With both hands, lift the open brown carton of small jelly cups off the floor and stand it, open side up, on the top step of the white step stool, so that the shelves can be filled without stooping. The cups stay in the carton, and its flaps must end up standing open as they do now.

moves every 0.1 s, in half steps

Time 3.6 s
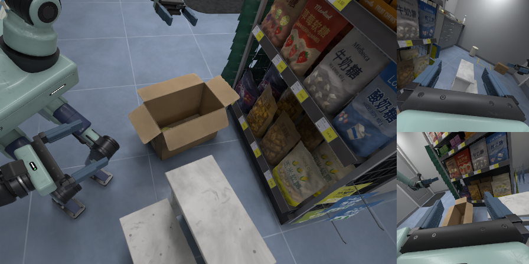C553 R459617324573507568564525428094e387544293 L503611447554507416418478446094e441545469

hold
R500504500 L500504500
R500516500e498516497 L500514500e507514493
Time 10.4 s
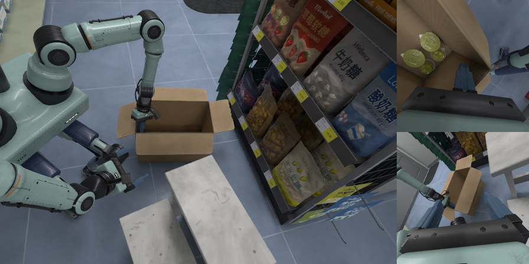C553 R475685351549548573553551432094e410591297 L459754430488592463430466438000e473626459

R534586586477500540500e556518547 L481468511502490496500e436480594
R526574574478502532500e562520567 L502454511504490492500e409476615
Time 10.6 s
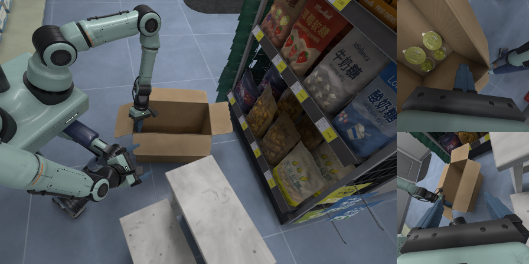C553 R478692358543557570547552429094e416593301 L458752430490592463431467436000e469625466

R523562566479504526500e553514568 L518444512505488489500e391476625
R522564572476504526500e559512586 L532432526509484482500e366476627
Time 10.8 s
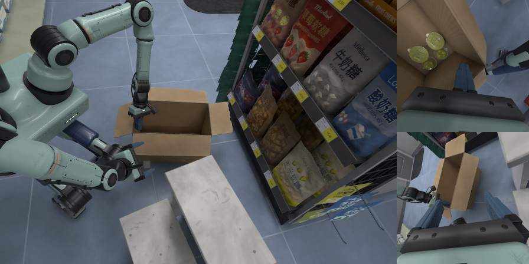C553 R480697363539564566543551426094e420595306 L459747431493593464432470433000e461623476

R526570584471508529500e560516602 L544422543512478475540e356470615
R524576595464510529500e562518623 L553418563515472465540
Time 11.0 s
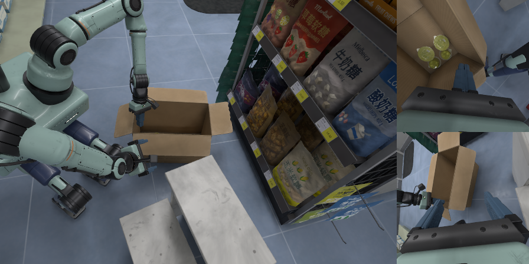C553 R481701367536569562539550422094e425596313 L461743433498594466433474430000e450621485

R523574605460514527500 L558424579517470462540
R520570605456518520500 L561436589519468460540
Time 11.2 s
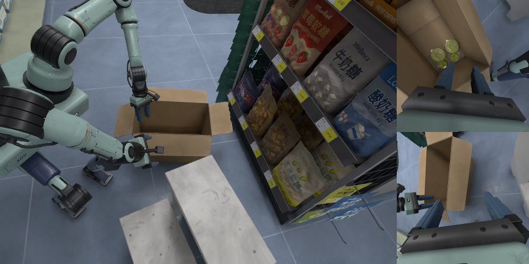C553 R483707375532578554533544417094e430598324 L465737438510595471437483424040e438619492

R518566601457522515500 L561450596517468462540
R515560596457522508500 L559462600517470464524
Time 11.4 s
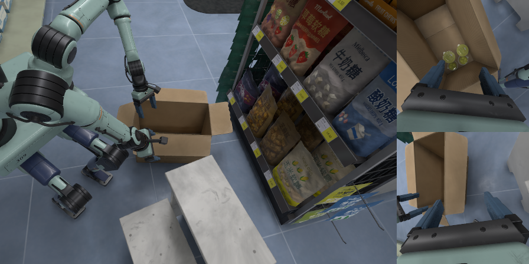C553 R484712384530585543527536410094e433599337 L470732446522595477442494419080e428618496

R510556590460524501500 L554472601515472465500
R508550586463522496500e475526708 L553480599516472467500
